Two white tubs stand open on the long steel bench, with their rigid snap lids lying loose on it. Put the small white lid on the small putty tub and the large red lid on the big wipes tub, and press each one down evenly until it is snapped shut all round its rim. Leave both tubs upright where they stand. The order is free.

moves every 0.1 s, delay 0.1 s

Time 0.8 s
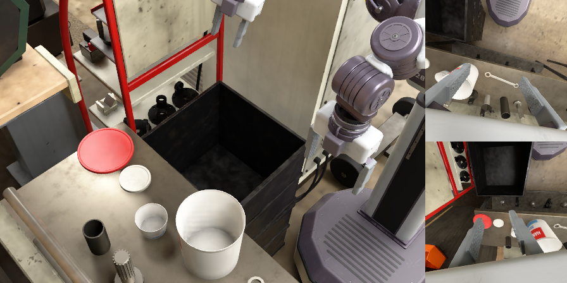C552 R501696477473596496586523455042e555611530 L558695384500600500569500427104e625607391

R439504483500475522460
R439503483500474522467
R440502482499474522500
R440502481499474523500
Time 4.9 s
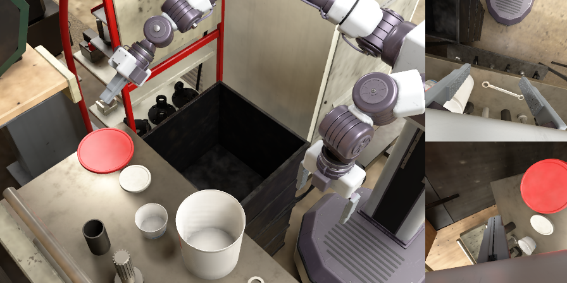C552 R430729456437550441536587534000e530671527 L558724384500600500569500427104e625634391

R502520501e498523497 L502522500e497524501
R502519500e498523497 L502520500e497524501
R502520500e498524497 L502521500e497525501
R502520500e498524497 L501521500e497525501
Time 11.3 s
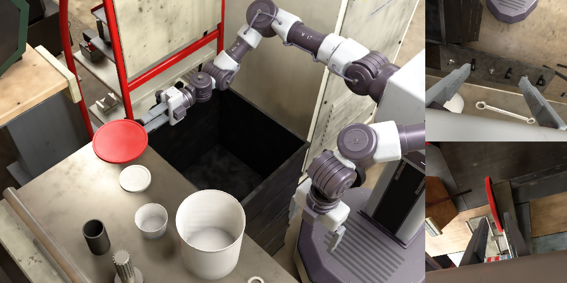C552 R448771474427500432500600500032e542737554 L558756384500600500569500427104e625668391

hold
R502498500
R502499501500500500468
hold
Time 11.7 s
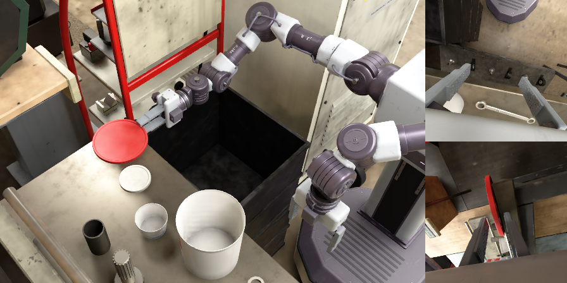C552 R446770472427500432500600500032e542739553 L558756384500600500569500427104e625668391

R501499500
hold
hold
hold
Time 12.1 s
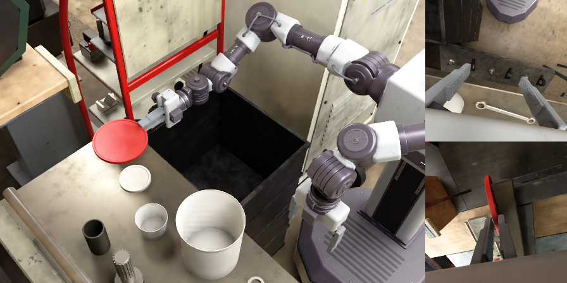C552 R446770472427500432500600500009e542739553 L558756384500600500569500427104e625668391

hold
hold
hold
hold
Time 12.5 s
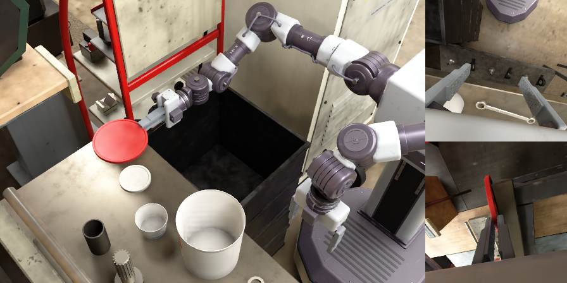C552 R446770472427500432500600500008e542739553 L558756384500600500569500427104e625668391

R502493500
R502485500
R502472499
R504462497500499501500
R512457488500497501500
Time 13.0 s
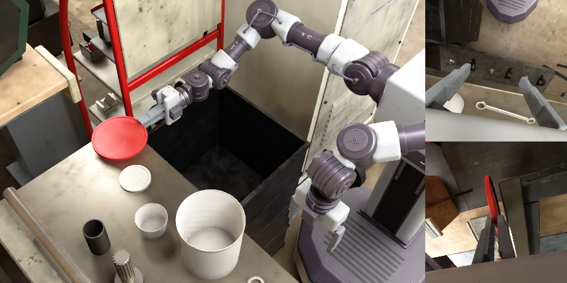C552 R446763471427500432500600500008e543732554 L558756384500600500569500427104e625668391

R520455477500494500500
R528458467500492500500
R532461462500490501500
R535463460500489501500
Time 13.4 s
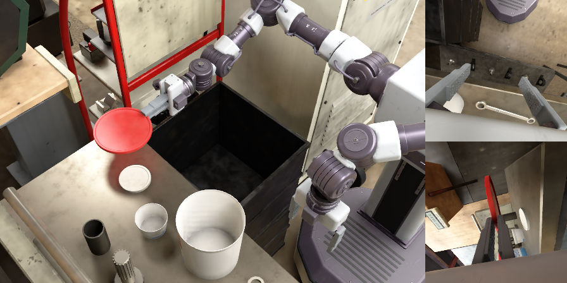C552 R452748463432500427500600500008e544724555 L558756384500600500569500427104e625668391

R535463459500489500500
R534464460500490500500
R534466460499490500500
R534470461499491500500
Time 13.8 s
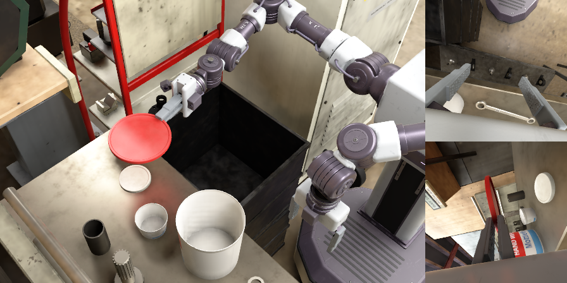C552 R467732444444499417499600499008e543725554 L558756384500600500569500427104e625668391

R532475463499493500500e481571478
R532481463500495501500e477566464
R537484457500495501500
R539489453501496500500
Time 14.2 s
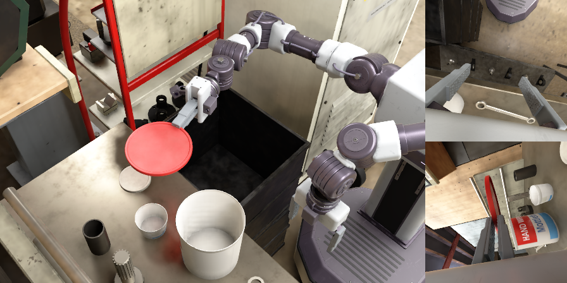C552 R478723430451498413499600498008e537745547 L558756384500600500569500427104e625668391

R539493452
R539497452500499501500 L502499500
R539500453
R535501458
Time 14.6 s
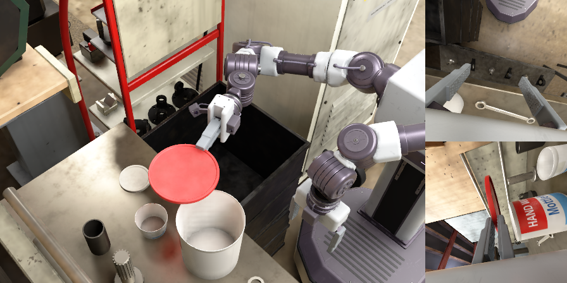C552 R493721410454498411499600498008e528755527 L558756384500600500569500427104e625668391

R531501463
R523501473
R515501483
R509500492
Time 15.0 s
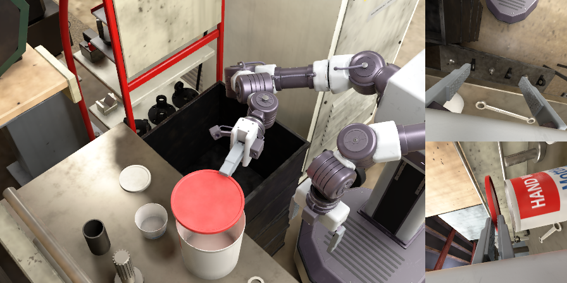C552 R505722394454498411499600498008e523759507 L558756384500600500569500427104e625668391

R505500497
hold
hold
hold
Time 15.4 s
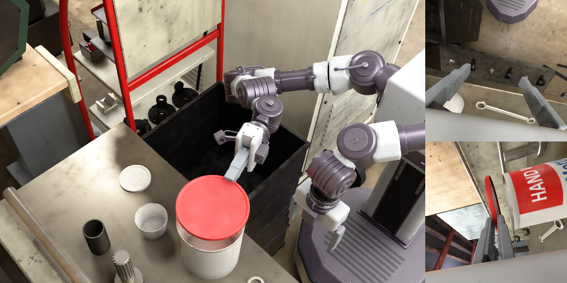C552 R506722392454498411499600498008e523759506 L558756384500600500569500427104e625668391

R502503500
R502507499
R502511499
R502511499
R503510499
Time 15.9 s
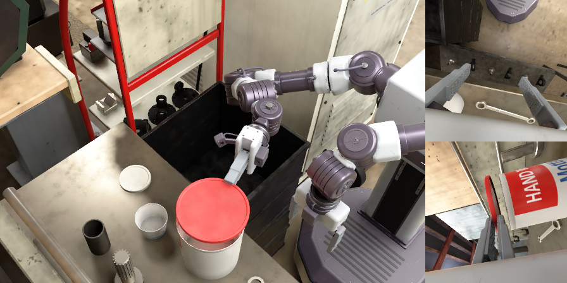C552 R506726392455498411499600498008e524763507 L558756384500600500569500427104e625668391

R503507499500500500520
R502503500
hold
hold
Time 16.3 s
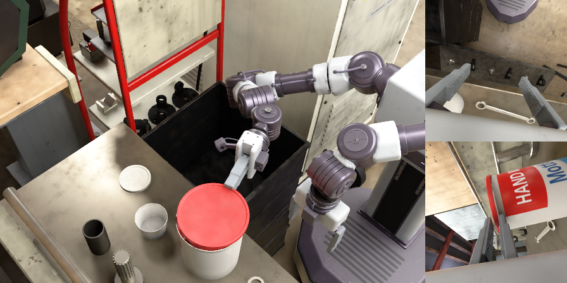C552 R507729392454498411499600498021e525765507 L558756384500600500569500427104e625668391

hold
hold
hold
R503499503
R505500507
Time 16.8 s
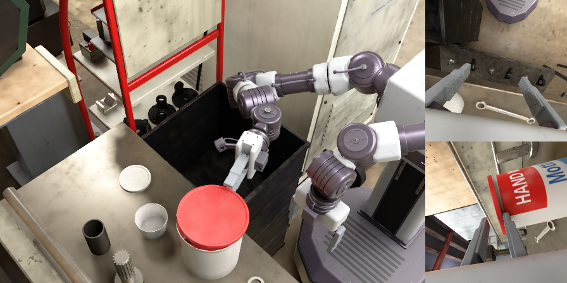C552 R507729392455498411499600498029e525765507 L558756384500600500569500427104e625668391

R507501510
R507501511
R505496507
R503490503
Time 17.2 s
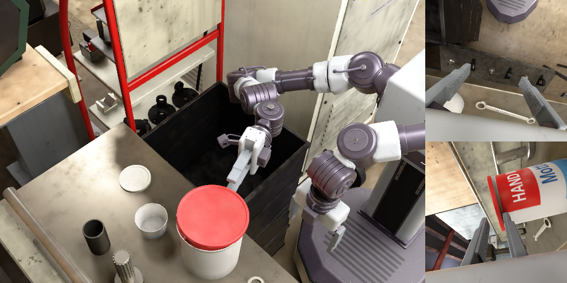C552 R509729396454498411499600498029e526764512 L558756384500600500569500427104e625668391

R502488500
R501490499
R499494495
R497497492
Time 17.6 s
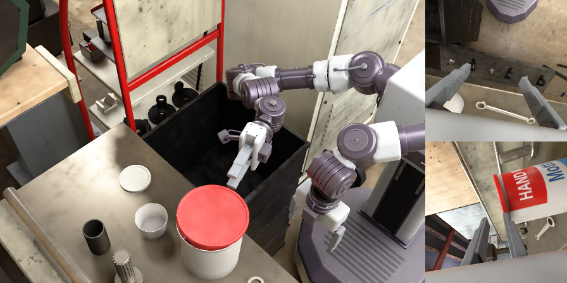C552 R508725396454498411499600498029e524761510 L558756384500600500569500427104e625668391

R497500491
R497499493
R498498495
R499498497
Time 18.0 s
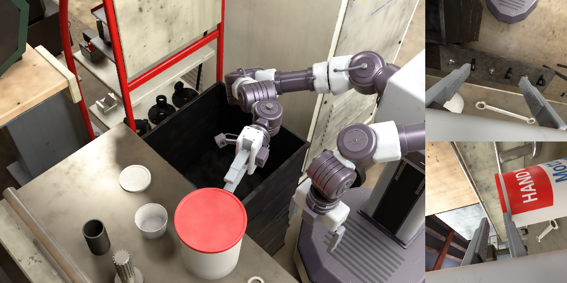C552 R506726393455498411499600498028e524762507 L558756384500600500569500427104e625668391

hold
hold
R503496503
R505491506
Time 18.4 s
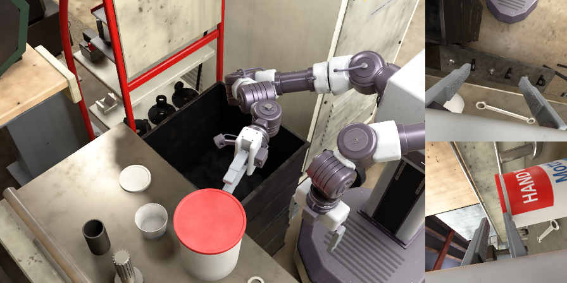C552 R506726392455498411499600498028e524762506 L558756384500600500569500427104e625668391

R505477506501500500500
R503468502502500499472
R498476492507500497500
R493494481513499494500
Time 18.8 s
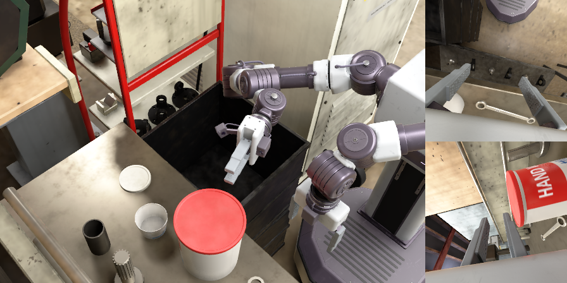C552 R507717394454500411500600500027e522754506 L558756384500600500569500427104e625668391

R490505476517500492500
R490509475518500491500e496459465
R490510475518500491500e499454469
R490511476518500492500e503452472
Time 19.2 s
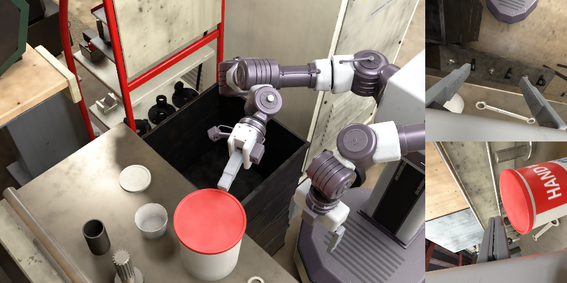C552 R502719384457525413511597522000e518738492 L558756384500600500569500427104e625668391

R491510478518500493500e506457471
R492509481516501493500e508464472
R495505486511501495500e507474479
R498503492507500497500e505484488
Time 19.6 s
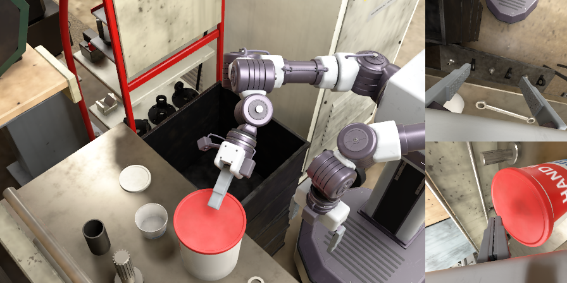C552 R497723375461549422522587543000e520720481 L558756384500600500569500427104e625668391

R500501497e503490494
R500499499e502493498
hold
R501499499500500500500
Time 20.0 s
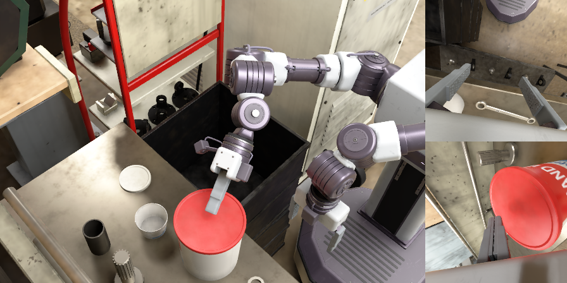C552 R496724374462553424524585547000e522714479 L558756384500600500569500427104e625668391

hold
hold
hold
R502504500
R502509499e499502502
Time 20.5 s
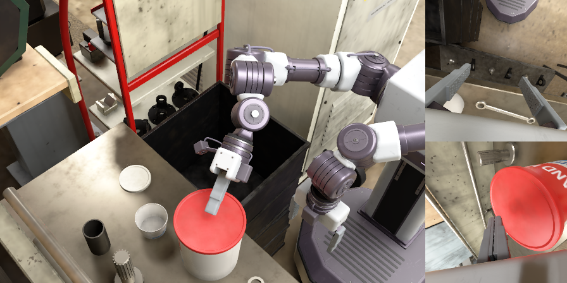C552 R496724373462553424524585547000e522714478 L558756384500600500569500427104e625668391

R501512499e498504505
R501511499e498504505
R502512500
R502511500
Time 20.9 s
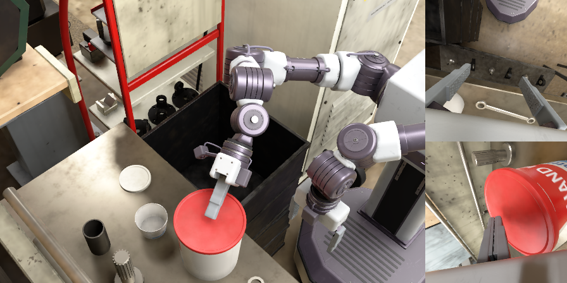C552 R496729373462553424524585547000e521716481 L558756384500600500569500427104e625668391

R501511500
R501514499
hold
R501513499
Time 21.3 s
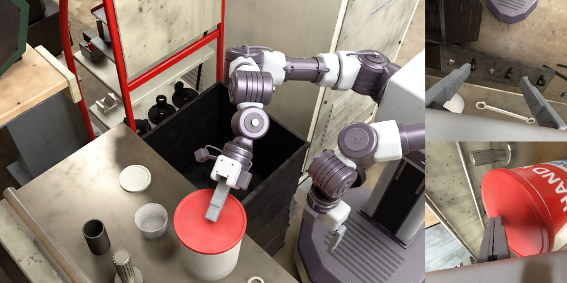C552 R496730373461551423523586545000e521718481 L558756384500600500569500427104e625668391

hold
hold
R501506500502500499500
R502499500501500500500
R502484500
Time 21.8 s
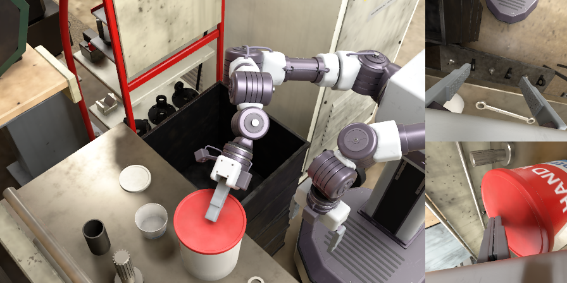C552 R496730373461551423523586545000e521718482 L558756384500600500569500427104e625668391

R501470502500500501500
R497463508501498504500
R490471517503496507500
R478484530506492512500
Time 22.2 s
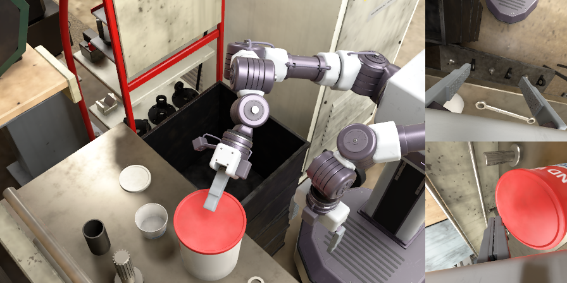C552 R494718376461550423517586548000e522711482 L558756384500600500569500427104e625668391

R467495541509489518540
R463503546510486522540
R464506545511485523540
R466512543512484524540
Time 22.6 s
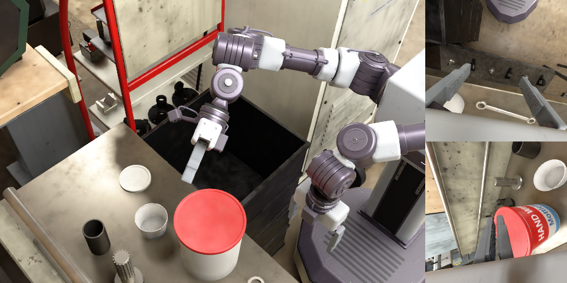C552 R482718392461550423489581558010e521712494 L558756384500600500569500427104e625668391

R468519540512484525540
R470530538511484525540e501518537
R472536535511485525540
R474541534511485524540
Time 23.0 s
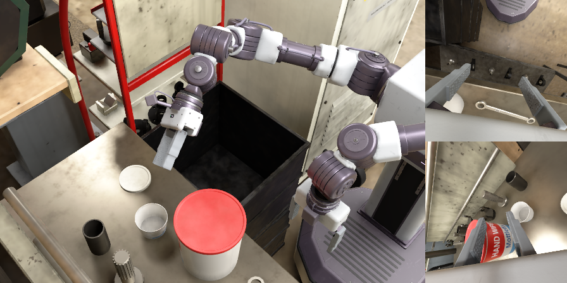C552 R467730410461550423446556564050e522720513 L558756384500600500569500427104e625668391

R475541532511485524540
R475543532512485524540
R476540531511485524536
R478537529510486522500
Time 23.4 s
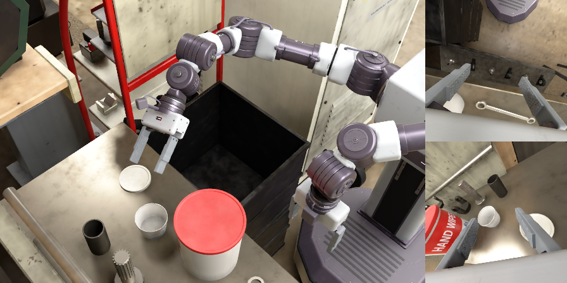C552 R457748423461550423420523556086e524727523 L558756384500600500569500427104e625668391

R481531525508488518500
R487522517506492513500
R493512510504496508500
R498505504502498504500
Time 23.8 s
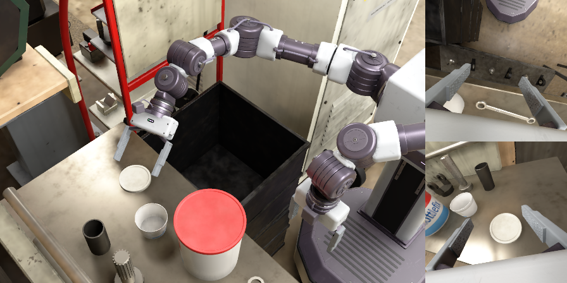C552 R450758431461550423411501546104e525731527 L558756384500600500569500427104e625668391

hold
hold
hold
R500505499
R499512497
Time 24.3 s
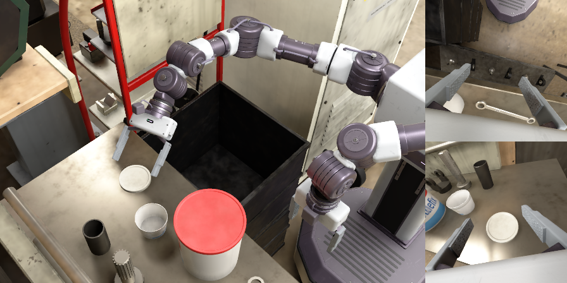C552 R450758432461550423411500545104e525731527 L558756384500600500569500427104e625668391

R498520495
R497523494
R498521496
R500514499
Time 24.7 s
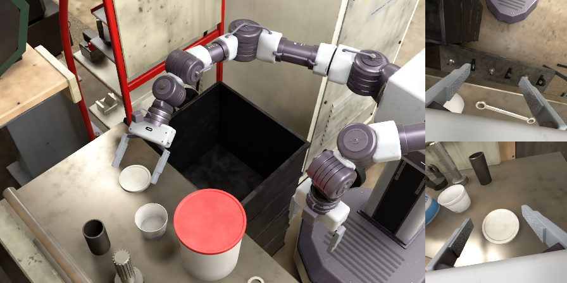C552 R449766430461550423411500545104e525734526 L558756384500600500569500427104e625668391

R502506500
hold
hold
R501500500500500500466
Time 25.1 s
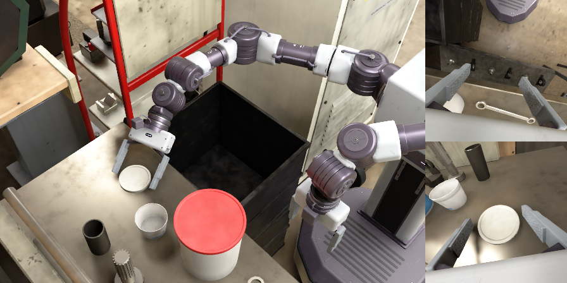C552 R448770430461550423411500545104e525735526 L558756384500600500569500427104e625668391

hold
hold
hold
R502498500
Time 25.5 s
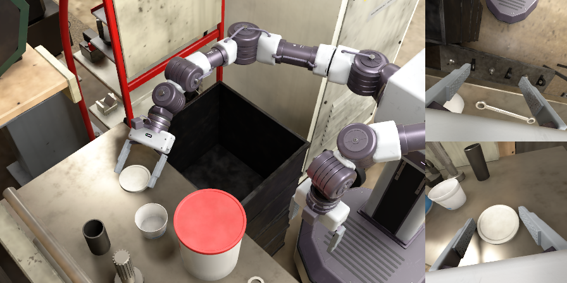C552 R448770430461550423411500545086e525736526 L558756384500600500569500427104e625668391

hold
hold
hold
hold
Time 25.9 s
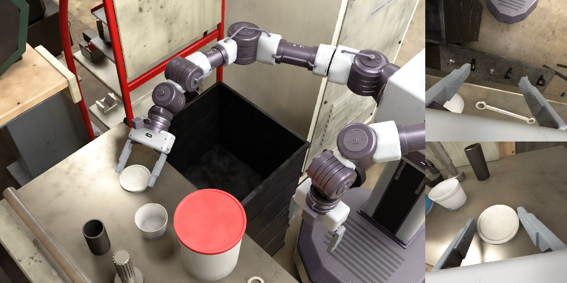C552 R448770430461550423411500545085e525736526 L558756384500600500569500427104e625668391

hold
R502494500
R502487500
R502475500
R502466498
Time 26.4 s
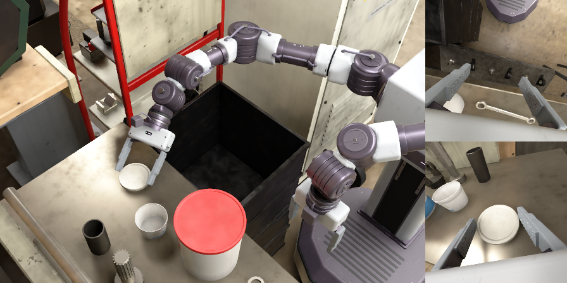C552 R448765430461550423411500545086e524734525 L558756384500600500569500427104e625668391

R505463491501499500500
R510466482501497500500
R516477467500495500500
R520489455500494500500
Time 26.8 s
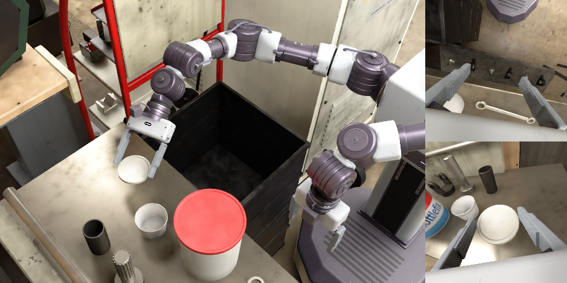C552 R450753425463550422410500543086e523729522 L558756384500600500569500427104e625668391

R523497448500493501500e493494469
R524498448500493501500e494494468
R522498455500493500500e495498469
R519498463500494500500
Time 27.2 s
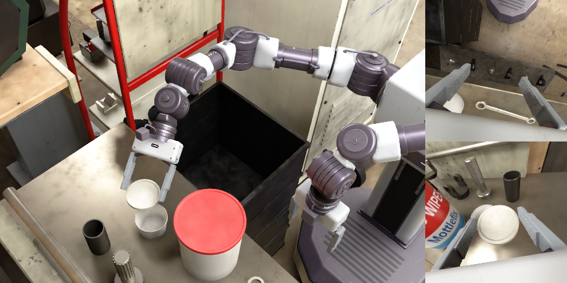C552 R459752404470550419406500534086e520727510 L558756384500600500569500427104e625668391

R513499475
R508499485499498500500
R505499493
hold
